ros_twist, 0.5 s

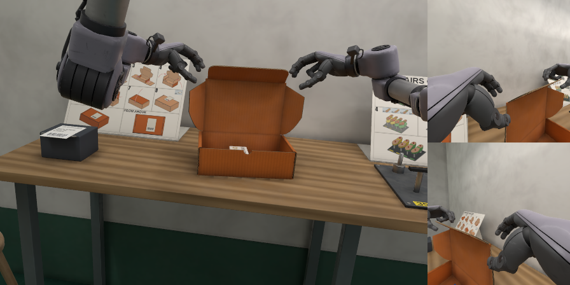R 516 -153 253, 18 74 -65, 86 20 47, 49, tips 15 15 124, 23 78 125, 5 79 125, -11 40 66, -27 37 59. L 526 142 254, 13 -75 -65, -84 26 -47, 49, tips 15 -15 124, 23 -79 125, 5 -79 125, -11 -40 66, -27 -38 59. Base. Camera -531 155 371, 95 -7 -29, -5 -100 6

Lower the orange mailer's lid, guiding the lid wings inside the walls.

right_twist: {linear: {x: 0.032, y: 0.003, z: -0.044}, angular: {x: -0.20, y: 0.62, z: 0.28}}
right_gripper: {position: 0.051}
right_thumb: {thumb_x: 0.000, thumb_y: -0.003, thumb_z: 0.000}
right_index: {index_x: 0.000, index_y: 0.003, index_z: 0.000}
right_middle: {middle_x: 0.000, middle_y: 0.004, middle_z: 0.000}
right_ring: {ring_x: 0.000, ring_y: 0.000, ring_z: 0.000}
right_little: {little_x: 0.000, little_y: 0.000, little_z: 0.000}
left_twist: {linear: {x: 0.033, y: -0.007, z: -0.043}, angular: {x: 0.23, y: 0.59, z: -0.29}}
left_gripper: {position: 0.052}
left_thumb: {thumb_x: 0.000, thumb_y: 0.002, thumb_z: 0.000}
left_index: {index_x: 0.001, index_y: -0.004, index_z: 0.000}
left_middle: {middle_x: 0.000, middle_y: -0.005, middle_z: 0.000}
left_ring: {ring_x: 0.000, ring_y: 0.000, ring_z: 0.000}
left_little: {little_x: 0.000, little_y: 0.000, little_z: 0.000}
cmd_vel: {linear: {x: 0.000, y: 0.000}, angular: {z: 0.000}}
